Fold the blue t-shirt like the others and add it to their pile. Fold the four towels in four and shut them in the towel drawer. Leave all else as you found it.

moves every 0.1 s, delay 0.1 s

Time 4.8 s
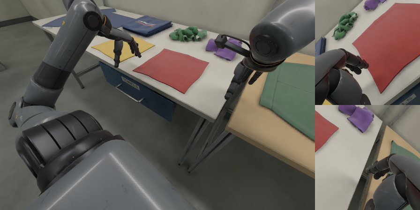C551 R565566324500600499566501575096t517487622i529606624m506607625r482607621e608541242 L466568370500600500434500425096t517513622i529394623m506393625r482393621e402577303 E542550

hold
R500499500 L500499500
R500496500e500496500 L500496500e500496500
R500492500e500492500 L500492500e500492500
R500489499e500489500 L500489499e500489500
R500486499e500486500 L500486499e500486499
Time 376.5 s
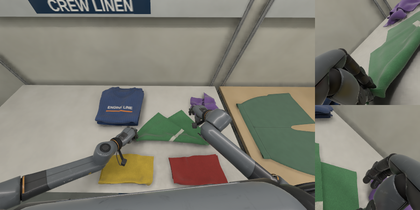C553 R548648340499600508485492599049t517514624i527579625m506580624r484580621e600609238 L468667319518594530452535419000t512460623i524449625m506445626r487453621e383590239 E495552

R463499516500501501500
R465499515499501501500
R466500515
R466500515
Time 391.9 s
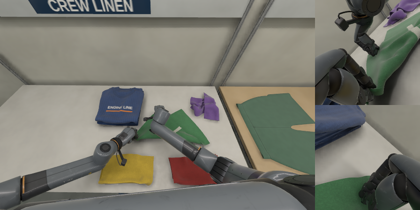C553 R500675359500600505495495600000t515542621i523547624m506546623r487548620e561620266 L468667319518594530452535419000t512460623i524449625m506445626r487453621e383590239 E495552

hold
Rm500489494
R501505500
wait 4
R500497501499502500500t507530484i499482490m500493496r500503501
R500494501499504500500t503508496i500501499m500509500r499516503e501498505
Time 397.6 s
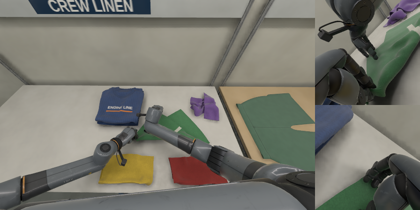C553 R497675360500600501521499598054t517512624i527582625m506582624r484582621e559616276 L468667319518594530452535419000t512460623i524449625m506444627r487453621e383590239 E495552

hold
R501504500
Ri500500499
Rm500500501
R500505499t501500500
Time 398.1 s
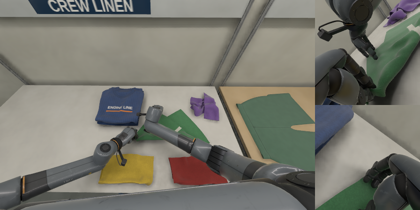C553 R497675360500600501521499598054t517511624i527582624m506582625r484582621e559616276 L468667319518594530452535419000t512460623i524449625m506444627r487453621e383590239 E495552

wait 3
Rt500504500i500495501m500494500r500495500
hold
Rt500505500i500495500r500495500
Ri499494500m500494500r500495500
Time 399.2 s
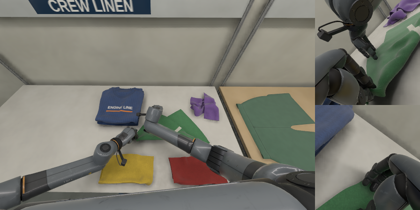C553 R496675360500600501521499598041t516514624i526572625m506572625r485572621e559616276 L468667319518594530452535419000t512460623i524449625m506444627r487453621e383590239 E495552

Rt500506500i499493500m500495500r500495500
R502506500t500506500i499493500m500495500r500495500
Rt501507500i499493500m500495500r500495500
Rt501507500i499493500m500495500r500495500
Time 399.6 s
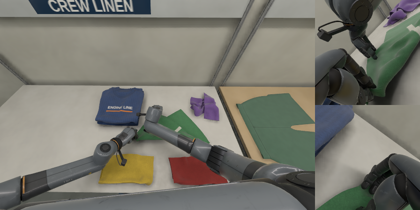C553 R496675360500600501521499598031t516517624i525564625m506565625r486566621e559616276 L468667319518594530452535419000t512460623i524449625m506444627r487453621e383590239 E495552

R502505500t501508499i499492499m500495500r500495500
Rt500509499i499492499m500495500r500495500
Rt500508499i499492499m500495500r500495500
Rt500507500m500495500r500495500
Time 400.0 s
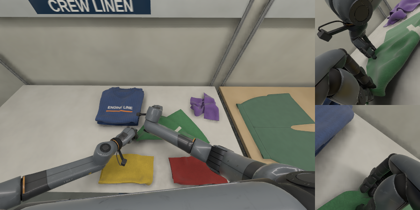C553 R497675360500600501521499598019t517522624i524556625m506559625r486560621e559616276 L468667319518594530452535419000t512460623i524449625m506444627r487453621e383590239 E495552

Rt500502500i499494500m500495500r500495500
Ri500495499m500495500r500494500
R502506499m500495500r501494500
Rm500495500r501494500
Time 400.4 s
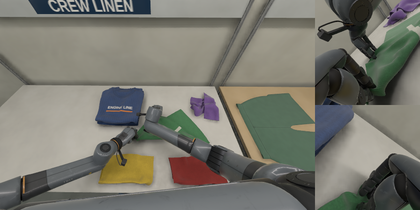C553 R497675360500600501521499598012t517523624i524549624m506554625r487553621e559616276 L468667319518594530452535419000t512460623i524449625m506444627r487453621e383590239 E495552

R501505499m500495500
Rt500512498i500498499m500498499
Rt502529492i499489495m500494496
Rt505542483i498481491m500490494r500499500
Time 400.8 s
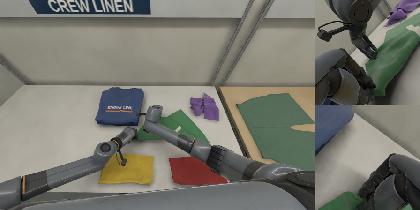C553 R496675360500600501521499598007t517525624i523547623m506550624r487548621e558616276 L468667319518594530452535419000t512460623i524449625m506444627r487453621e383590239 E495552

R502505500t505541480i498481490m500488494
R502505500t506537481i498480489
Ri498480489m500490495
R501505500t507531484m500489495
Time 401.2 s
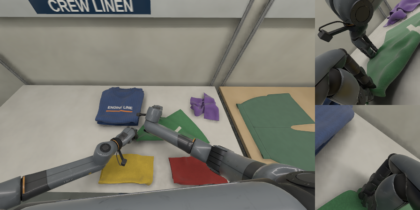C553 R497676360500600501521499598000t514540620i523544622m506546623r487547621e559616275 L468667319518594530452535419000t512460623i524449625m506444627r487453621e383590239 E495552

Rt508532483
hold
R501506500t508533483
hold
Rt508533482
hold
R502505500m500489493
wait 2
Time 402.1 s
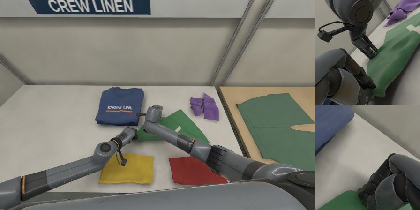C553 R497675360500600501521499598000t514541621i523544623m506546624r487547621e558616276 L468667319518594530452535419000t512460623i524449625m506444627r487453621e383590239 E495552

hold
R502502500t507530484i499483490m500491494r500502500 L502502503
R502499500t505511496i500503501m500508501r499509501 L504503505
R501496500501499500500t503482503i503528504m500527502r498526502 L504504505499499501500
R501493500t500466503i503535502m500535502r497535500 L504504504
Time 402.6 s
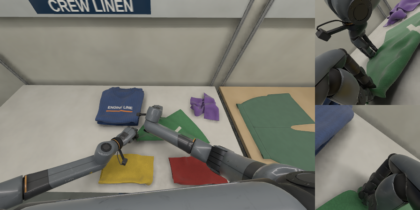C553 R497675359500600501521499598000t515542621i524549624m506551624r487553622e559616275 L469667320518594530452534419000t512460623i524449625m506444627r487453621e384591241 E495552

R500492500t500466503i503532500m500525500r498527499 L505503504
R500491500501499499500t501479500i502520498m500516498r499513498 L504503504
R500492500i501509499r499506499 L504503504
R500492500t501497500 L504504504
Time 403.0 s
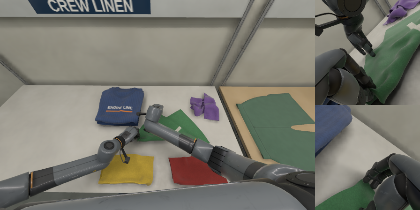C553 R497671359501600502519497598058t516509624i527584625m506583625r484584621e560616275 L471669322517594529453534418000t512460623i524449625m506444627r487453621e386593243 E495552

R500492500500499500500m500502500 L504504504
R500493500 L504503504
R500495500 L503502502
R500498500
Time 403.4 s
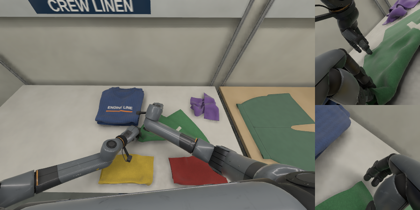C553 R497668359501600502518497598063t517507624i527586625m506586624r484586621e561616275 L473670324517594529453534419000t512460623i524449625m506444627r487453621e387594244 E495552

hold
hold
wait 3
R500502499i500501500r500498500
R499503499501501500500t500509500i500496500m500497500
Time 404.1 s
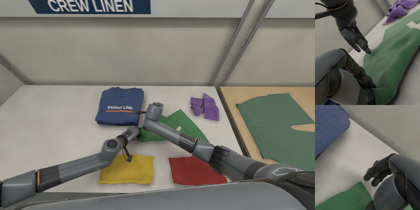C553 R497668359501600502518497598063t517507624i527587625m506586624r484586621e561616275 L473671324517594529453534418000t512460623i524449625m506444627r487453621e387594244 E495552

R499505499501502500500t500502500i500499500m500498500
R499506498500502501500t500506500i500497500m500497500
R498507497500503501500t500498500i500499500m500500501
R498507497500503500500m500501500
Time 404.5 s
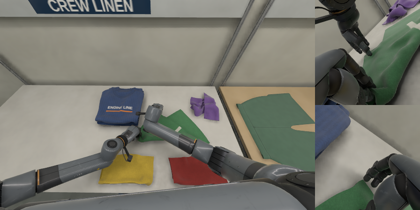C553 R496671359500600503522497598055t517512624i527584625m506583625r484585621e559616274 L473671324517594529453533418000t512460623i524449625m506444627r487453621e387594244 E495552

R499507498500503500500m500501500e499500503
R499507498500503500500e501498505
R499505499500502500500e502497505
R499503499e502497504
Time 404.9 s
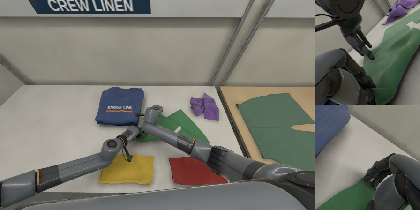C553 R496673358501600503526497597057t517510624i527584625m506584625r484585621e559615275 L473670324517594529453533418000t512460623i524449625m506444627r487453621e387594244 E495552

R500502499500501500500e502499503
Re501500501
hold
hold
hold
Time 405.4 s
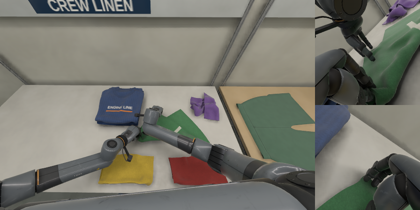C553 R496674357501600503526497596057t517510624i527584625m506584625r484585621e560615276 L473670324517594529453533418000t512460623i524449625m506444627r487453621e387594244 E495552

R500501500
R500503500
R500505500
R500505500
R500505500
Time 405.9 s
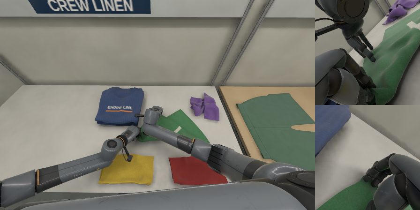C553 R496675358500600503526497596058t516510624i527584625m506584625r484585621e559615276 L473670324517594529453534419000t512460623i524449625m506444627r487453621e387594244 E495552

R500506500
R501505500500500500500
R501505500
Rt502499500
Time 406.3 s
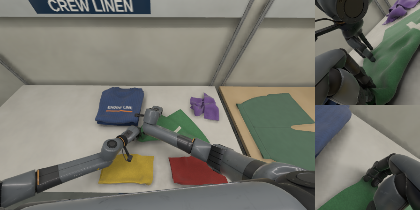C553 R495675358500600503526497596058t516509624i527584625m506584625r484585621e559615277 L473670324517594529453534419000t512460623i524449625m506444627r487453621e387594244 E495552

L500500501
Rt503500500i500501500
hold
Rt503500500
Ri500500499
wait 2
Rt502504500i500497500m500497500r500497500
Rt501509501i499491501m500492500r501492500
Rt500513501i499488501m500488500r501488500
R501506500t500512500i499488500m500488500r501488500
